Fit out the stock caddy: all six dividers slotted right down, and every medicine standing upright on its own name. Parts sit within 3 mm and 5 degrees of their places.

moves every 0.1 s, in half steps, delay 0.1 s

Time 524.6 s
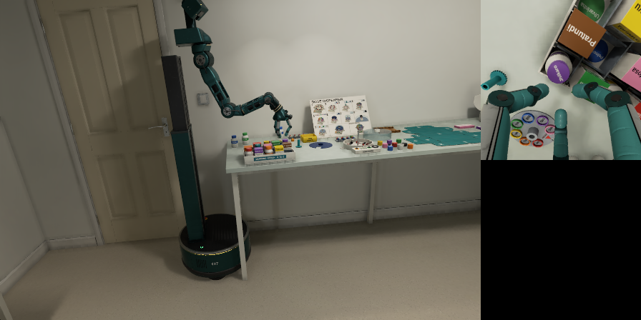C519 R554607684500600499400500493039t500472653i524514652m476514653e474566699

R431498587501464501500
R431502587501464501500
R431504587501464501500
R433506586501464501500
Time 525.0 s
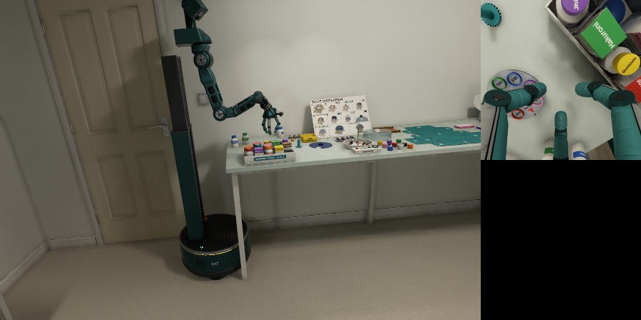C519 R539606703500600499406500467046t500469653i527516652m473516653e460570705

R431506585501464501500
R431506587501464501500
R431506587501464501500
R433506586501464501500
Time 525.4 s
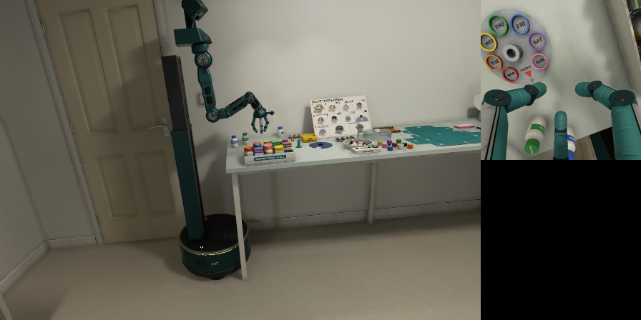C519 R524607721500600499418500443046t500469653i527516652m473516653e447571707

R431506585503464500500
R433506586503464500500
R433506586501464501500
R439506578501468501500
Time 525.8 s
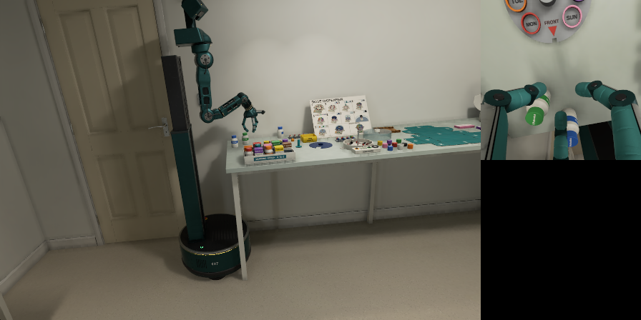C519 R508608740500600499437500423046t500469653i527516652m473516653e438571704

R450506564501474501500
R469504540501484501500
R488500517
R500500503
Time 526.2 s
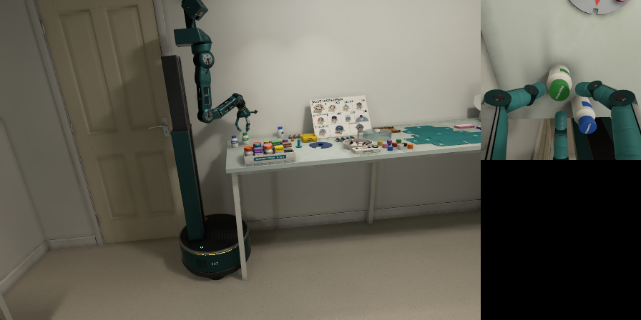C519 R497610753500600499453499412046t500469653i527516652m473516653e437571702

hold
hold
hold
R499510499
